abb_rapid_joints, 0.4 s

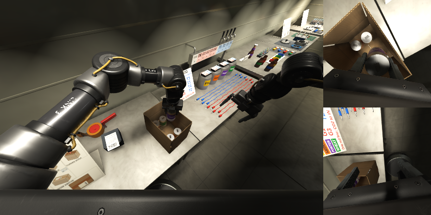R joints 116 61 -120 119 -64 4 14, 475 -368 332, 18 16 -97, -71 -66 -24, 110. L joints 93 -11 -108 73 -71 0 167, 541 -61 242, 15 -2 -99, -13 -99 0, 57. Torso joints 873. Base. Head 0 50. Camera 127 1 785, 64 0 -77, 0 -100 0
T_ROB_R: MoveAbsJ [115.8,61.2,-120.1,119.4,-64.3,3.8,14.3], vmax, fine, tool0;
T_ROB_R: g_MoveTo 109.5;
T_ROB_L: MoveAbsJ [93.2,-10.7,-108.5,72.9,-70.6,0.2,167.0], vmax, fine, tool0;
T_ROB_L: g_MoveTo 57.2;
Set_torso [873.1];
Set_base [0.0,0.0,0.0];
Set_head [0.1,50.0];

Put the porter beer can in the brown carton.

T_ROB_R: MoveAbsJ [115.6,61.1,-120.1,119.4,-64.2,3.6,14.3], vmax, fine, tool0;
T_ROB_R: g_MoveTo 110.0;
T_ROB_L: MoveAbsJ [79.5,-12.1,-108.9,61.4,-67.1,-9.2,157.1], vmax, fine, tool0;
T_ROB_L: g_MoveTo 51.2;
Set_torso [874.6];
Set_head [0.0,50.0];
